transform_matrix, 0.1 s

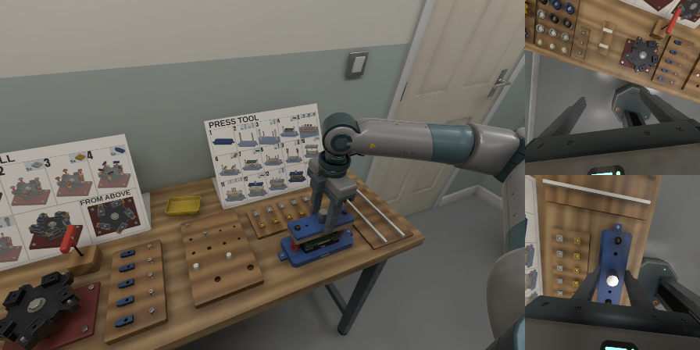R 480 -357 928, 0 0 -100, -100 3 0, 56. L 391 401 1125, 0 0 -100, 41 -91 0, 128. Base. Camera 135 -35 1421, 73 -31 -61, -39 -92 0
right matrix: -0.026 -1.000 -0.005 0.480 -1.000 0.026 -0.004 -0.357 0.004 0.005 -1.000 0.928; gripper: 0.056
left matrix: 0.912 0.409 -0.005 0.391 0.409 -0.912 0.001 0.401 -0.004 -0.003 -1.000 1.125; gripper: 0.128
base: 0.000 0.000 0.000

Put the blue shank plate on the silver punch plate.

right matrix: -0.026 -1.000 -0.005 0.479 -1.000 0.026 -0.004 -0.356 0.004 0.005 -1.000 0.930; gripper: 0.046
left matrix: 0.912 0.409 -0.004 0.391 0.409 -0.912 0.001 0.401 -0.003 -0.002 -1.000 1.125
